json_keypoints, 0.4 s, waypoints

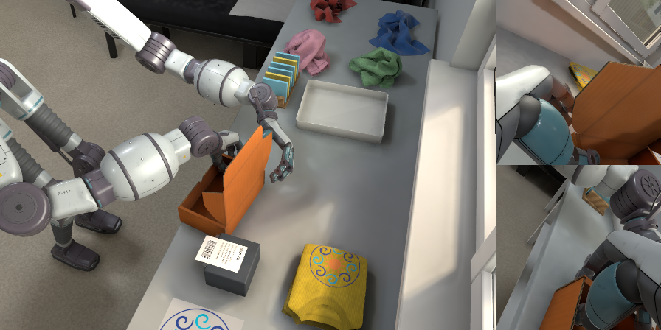R 718 19 759, 17 -3 -98, 20 98 1, 17, tips 21 39 153, 29 77 155, 5 77 154. L 833 0 803, -17 -92 -36, -98 18 2, 52, tips 28 -22 153, 30 -94 155, 6 -94 155. Base. Camera 1067 -850 1830, -21 63 -75, 95 32 0
{"right": {"points": [697.0, 22.0, 876.7, 713.9, 0.2, 758.4, 721.5, 36.9, 758.7], "thumb": [21.5, 39.0, 153.2], "index": [29.0, 76.9, 154.9], "middle": [5.2, 76.9, 154.2]}, "left": {"points": [853.5, 109.6, 846.3, 797.5, 6.2, 803.2, 868.2, -6.6, 802.0], "thumb": [28.3, -21.7, 153.2], "index": [30.2, -93.9, 154.6], "middle": [5.8, -94.0, 154.8]}, "base": [0.0, 0.0, 0.000]}

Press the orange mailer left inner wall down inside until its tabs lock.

{"right": {"points": [699.8, 22.0, 875.4, 716.5, 0.4, 757.0, 724.0, 36.8, 757.3], "thumb": [21.7, 39.3, 153.3], "index": [29.0, 76.6, 154.9], "middle": [5.2, 76.7, 154.2]}, "left": {"points": [851.9, 109.2, 834.5, 797.2, 5.9, 789.7, 867.2, -6.7, 789.9], "thumb": [-2.5, -22.6, 149.3], "index": [30.1, -93.8, 154.6], "middle": [5.8, -94.1, 154.8]}}
